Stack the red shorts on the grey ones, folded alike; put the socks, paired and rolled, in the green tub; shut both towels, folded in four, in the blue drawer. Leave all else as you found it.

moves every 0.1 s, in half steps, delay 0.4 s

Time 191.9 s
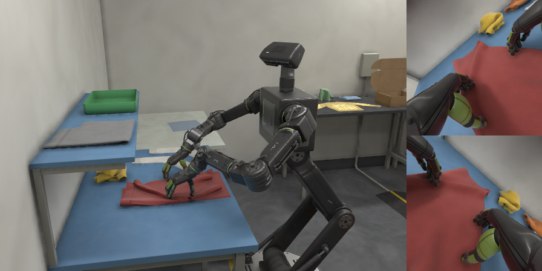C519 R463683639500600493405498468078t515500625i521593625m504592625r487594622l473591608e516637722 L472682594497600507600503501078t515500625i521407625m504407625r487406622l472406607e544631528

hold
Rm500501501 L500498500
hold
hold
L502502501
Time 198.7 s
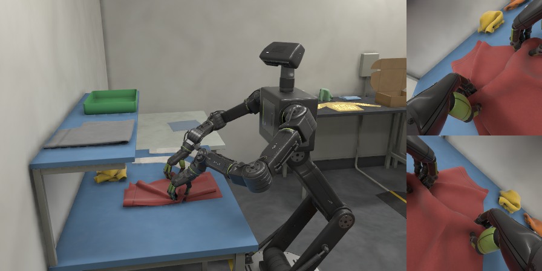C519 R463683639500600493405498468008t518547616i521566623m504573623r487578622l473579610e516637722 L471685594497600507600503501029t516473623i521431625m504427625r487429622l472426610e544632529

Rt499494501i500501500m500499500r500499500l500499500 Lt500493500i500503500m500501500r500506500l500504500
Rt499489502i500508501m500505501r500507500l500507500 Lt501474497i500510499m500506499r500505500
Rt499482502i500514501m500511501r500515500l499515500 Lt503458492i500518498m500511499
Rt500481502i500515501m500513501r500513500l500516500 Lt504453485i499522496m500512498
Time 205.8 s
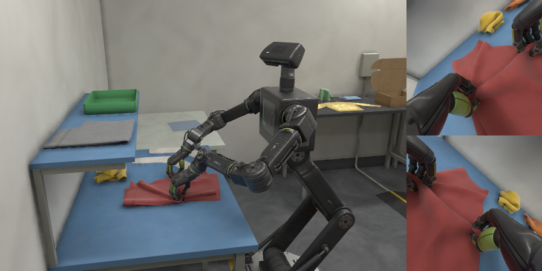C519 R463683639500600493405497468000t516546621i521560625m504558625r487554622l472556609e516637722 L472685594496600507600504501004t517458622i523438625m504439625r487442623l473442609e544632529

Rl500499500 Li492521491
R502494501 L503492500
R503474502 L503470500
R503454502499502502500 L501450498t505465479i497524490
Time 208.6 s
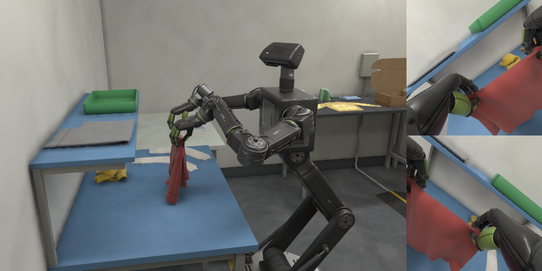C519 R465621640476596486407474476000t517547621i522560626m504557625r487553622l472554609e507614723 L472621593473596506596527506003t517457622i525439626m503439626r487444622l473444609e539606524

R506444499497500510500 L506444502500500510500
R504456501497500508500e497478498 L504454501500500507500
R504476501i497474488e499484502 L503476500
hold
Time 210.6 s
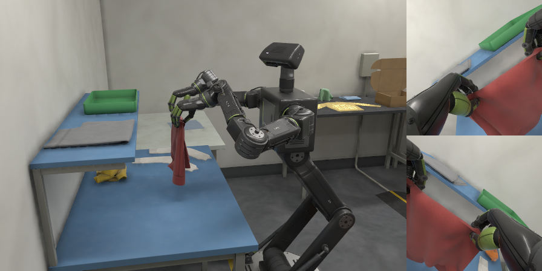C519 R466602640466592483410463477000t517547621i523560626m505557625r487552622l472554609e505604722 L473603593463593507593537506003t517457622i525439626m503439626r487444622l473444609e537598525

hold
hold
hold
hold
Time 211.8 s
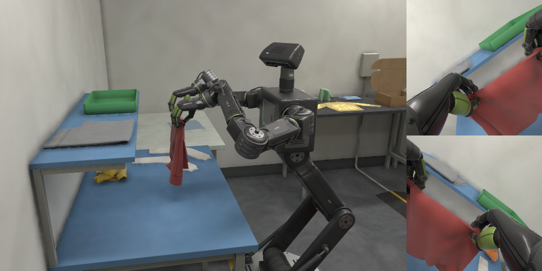C519 R466602640466592483410463477000t517547621i523560626m505557625r487552622l472554609e505604722 L473603593463593507593537506003t517457622i525439626m503439626r487444622l473444609e537598525

hold
R504468501498500506500 L504466501501500506500
R504438501496500509500 L506438502500500510500e496470505
R506426502496500509500 L509426501499500512500e497458508
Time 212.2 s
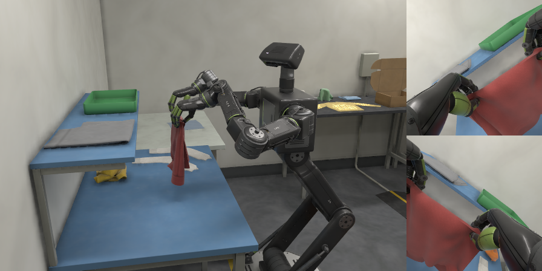C519 R466602640466592483410463477000t517547621i523560626m505557625r487552622l472554609e505604722 L473603593463593507593537506003t517457622i525439626m503439626r487444622l473444609e537598525

R506426502497500510500 L507428500499500512500
R504428501497500510500 L504428501500500510500
R504428501497500510500 L504426501500500510500
R504430501497500510500 L506428502499500512500
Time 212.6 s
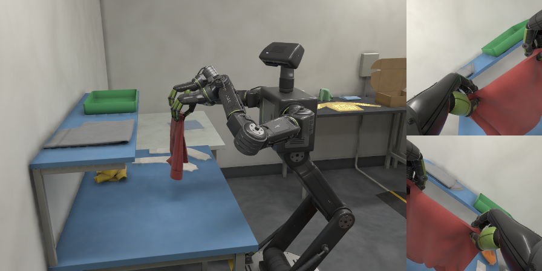C519 R466593640462591481412458478000t517548621i523560626m505557625r487552622l472554609e504601721 L473594593458591507591541506003t517457622i525439626m503439626r487444622l473444609e537595525

R504428501497500510500 L507428500499500512500
R506428502497500510500 L507428500500500510500
R506428502496500509500 L506428502500500510500
R505428504496500509500 L506428502499500512500
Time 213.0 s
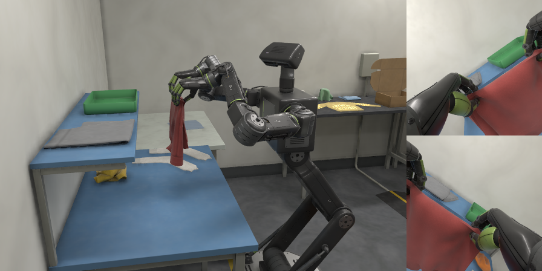C519 R467578640455587480415452479000t517548621i523560626m505557625r487552622l472554609e504594719 L474579593452587506587548506003t517457622i525439626m503439626r487444622l473444609e536588527

R504428501497500510500e506460492 L504428501499500512500e501466508
R504428501496500512500 L504428501499500512500e504466508
R506428502496500512500 L507428500502500511500e502470511
R506430502497500510500 L507428500502500511500i494525489e502470514
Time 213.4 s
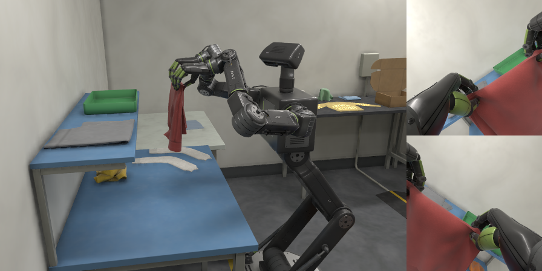C519 R467563640450583477419445480000t517548621i523560626m505557625r487552622l472554609e503586716 L474563593445583506584555505003t517457622i525439626m503438626r487444622l473444609e536581529

R506428502497500510500 L506428502499500512500e502468514
R506428502496500512500 L506428502499500512500e504468515
R505434504496500509500 L506434499500500510500
R503460502498500506500 L504460501500500507500
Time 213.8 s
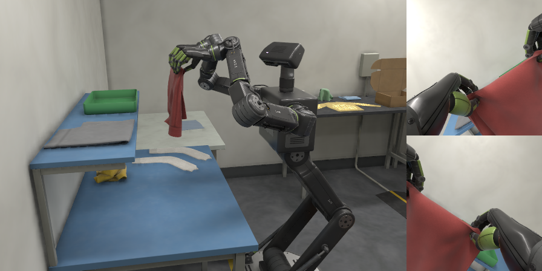C519 R467547641443579476423439481000t517548621i523560626m505557625r487552622l472554609e504577714 L474548593439579506579561506003t517457622i525439626m503438626r487444622l473444609e536573532

R503484500 L504484501
hold
R502498501
hold
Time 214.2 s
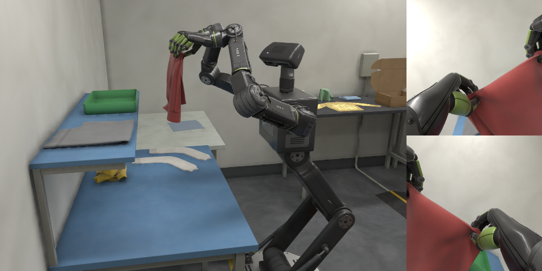C519 R468534641438575474427434482000t517548621i523560626m505557625r487552622l472554609e506570711 L475535593434575506575566505003t517456622i526438626m503438626r487444622l473444609e537566535

hold
R506496502 L506496502
R508496503 L506496502
hold
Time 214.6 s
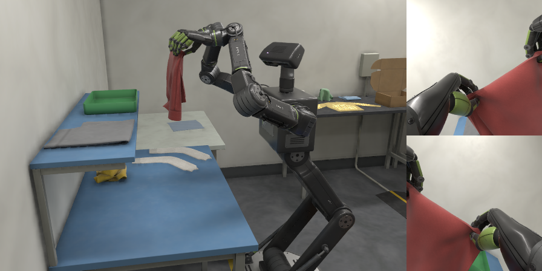C519 R467533640438574474428433482000t517548621i523560626m505557625r487552622l472554609e506569711 L474533593433574506574567505003t517456622i526438626m503438626r487444622l473444609e537565536

hold
R502498501
hold
hold
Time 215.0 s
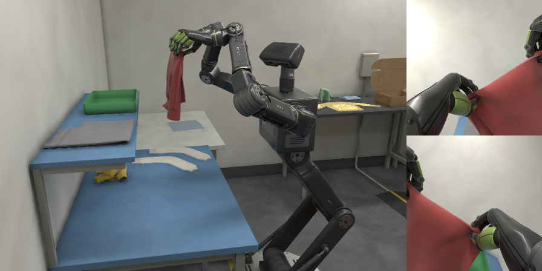C519 R468532641437574474428433482000t517548621i523560626m505557625r487552622l472554609e507569711 L475533593433574506574567505003t517456622i526438626m503438626r487444622l473444609e537565536

R504490501e500494500 L504490501e500494500
R504476501e500478500 L504476501e500478500
R504460501e500464500 L504460501e499464502
R503452502e500458497 L504450501e499458502
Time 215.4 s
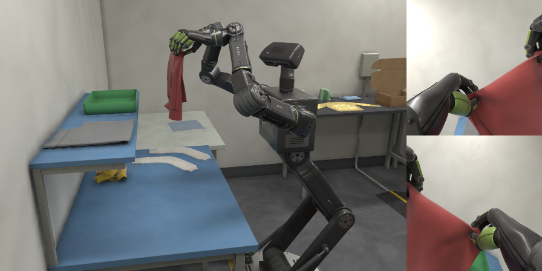C519 R468533641437574474428433482000t517548621i523560626m505557625r487552622l472554609e507569711 L475533593433574506574567505003t517456622i526438626m503438626r487444622l473444609e537565536

R502452501e500458497 L503450500e499458502
R503458500e500460500 L503458500e498462499
R504472501e498472503 L504472501e498472496
Le498490496
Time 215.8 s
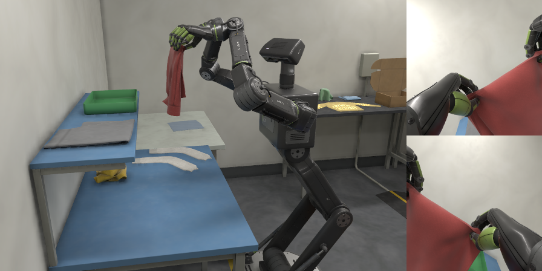C519 R468528641437574474428433482000t517548621i523560626m505557625r487552622l472554609e507564711 L475528593433574506574567505003t517456622i526438626m503438626r487444622l473444609e537561536

hold
hold
hold
R504496501
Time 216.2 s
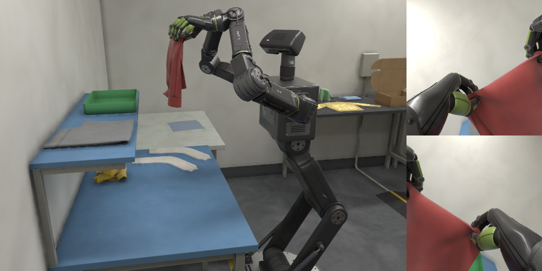C519 R468519641437574474428433482000t517548621i523560626m505557625r487552622l472554609e507556711 L475520593433574506574567505003t517456622i526438626m503438626r487444622l473444609e537552536

hold
L502498501 B502502500
B509508500
B519518501
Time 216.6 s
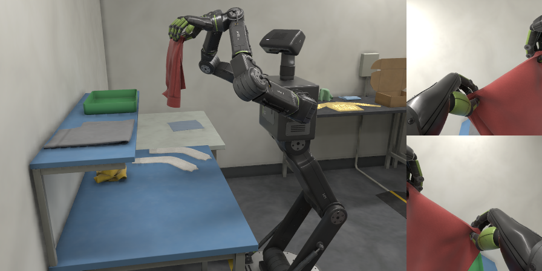C519 R468519641437574474428433482000t517548621i523560626m505557625r487552622l472554609e506556711 L475520593433574506574567505003t517456622i526438626m503438626r487444622l473444609e537552536

B529528501
B537535501
R493500483501500498500 B542539502
B543540502
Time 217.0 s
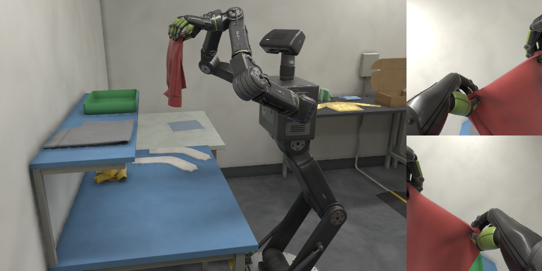C519 R467519640437573474428432483000t517548621i523560626m505557625r487552622l472554609e505556709 L474519592432574505574567505003t517456622i526438626m503438626r487444622l473444609e535552534

B541538501
B536534501
B529527501
B519518501
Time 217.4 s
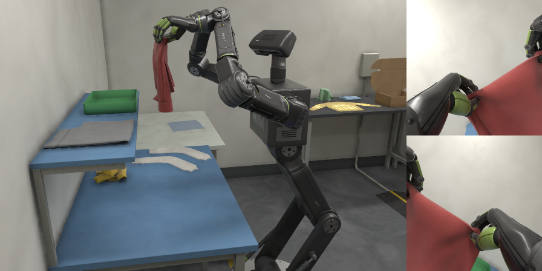C519 R451520618438574474428433482000t517548621i523560626m505557625r487552622l472554609e492555692 L458520571433574506574567506003t517456622i526438626m503438626r487444622l473444609e523553517

B509509500
hold
R507496510
hold
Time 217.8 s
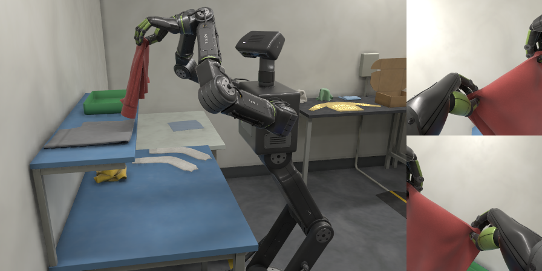C519 R439520602438574474428433482000t517548621i523560626m505557625r487552622l472554609e478555675 L446520555433574506574567506003t517456622i526438626m503438626r487444622l473444609e510552500

hold
hold
hold
hold
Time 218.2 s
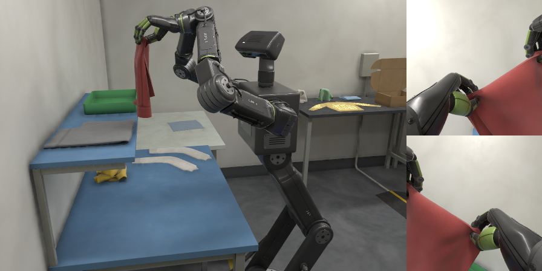C519 R439519603438574474428433482000t517548621i523560626m505557625r487552622l472554609e477555673 L447520555432574505574567505003t517456622i526438626m503438626r487444622l473444609e508551498

hold
hold
R505498504 L505498504
hold
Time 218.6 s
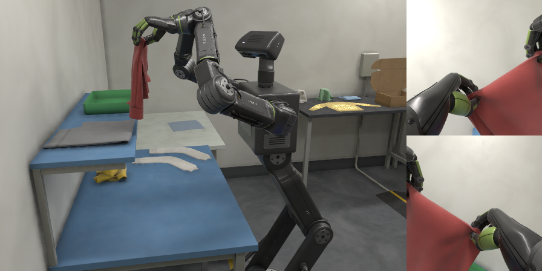C519 R438520602438574474428433482000t517548621i523560626m505557625r487552622l472554609e476556672 L445520554433574505574567506003t517456622i526438626m503438626r487444622l473444609e508552498

hold
L501496498
hold
hold
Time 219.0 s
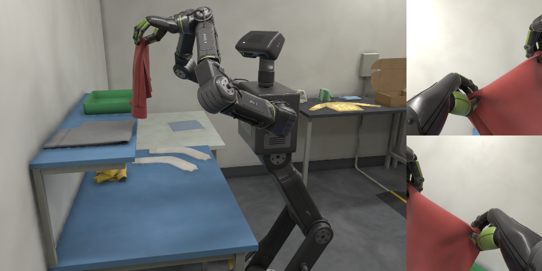C519 R439520602438574474428433482000t517548621i523560626m505557625r487552622l472554609e476555672 L446520555433574505574567506003t517456622i526438626m503438626r487444622l473444609e508552498

hold
hold
hold
hold
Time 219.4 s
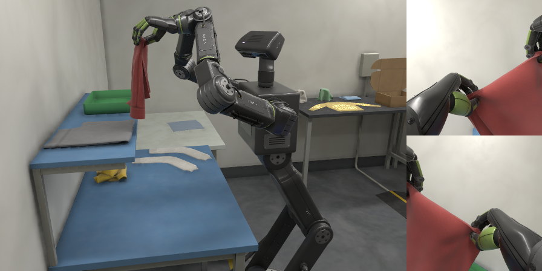C519 R438520602438574474428433482000t517548621i523560626m505557625r487552622l472554609e476556672 L445520554433574505574567506003t517456622i526438626m503438626r487444622l473444609e508552498

hold
hold
hold
hold
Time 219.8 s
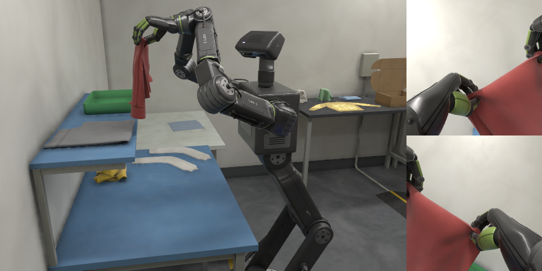C519 R438520602438574474428433482000t517548621i523560626m505557625r487552622l472554609e476556672 L446520555433574505574567506003t517456622i526438626m503438626r487444622l473444609e508552498

hold
hold
hold
hold
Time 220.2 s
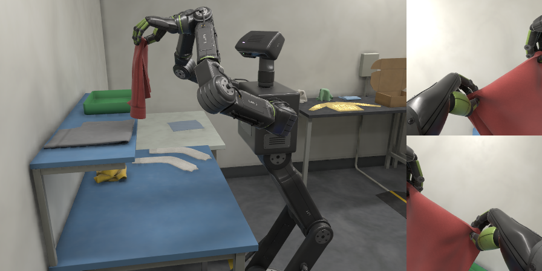C519 R438520602438574474428433482000t517548621i523560626m505557625r487552622l472554609e476556672 L446520554433574505574567506003t517456622i526438626m503438626r487444622l473444609e508552498

hold
hold
hold
hold
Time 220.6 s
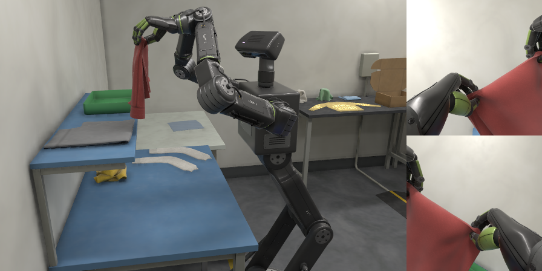C519 R438520602438574474428433482000t517548621i523560626m505557625r487552622l472554609e476556672 L446520555433574505574567506003t517456622i526438626m503438626r487444622l473444609e508552498

hold
hold
hold
hold
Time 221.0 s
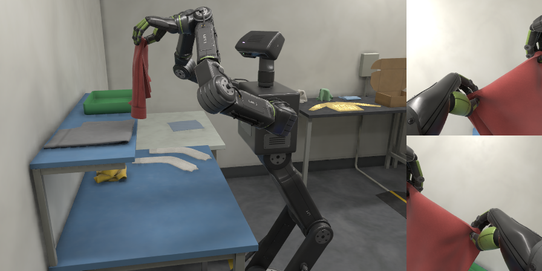C519 R438520602438574474428433482000t517548621i523560626m505557625r487552622l472554609e476556672 L446520555433574505574567506003t517456622i526438626m503438626r487444622l473444609e508552498

hold
hold
hold
hold
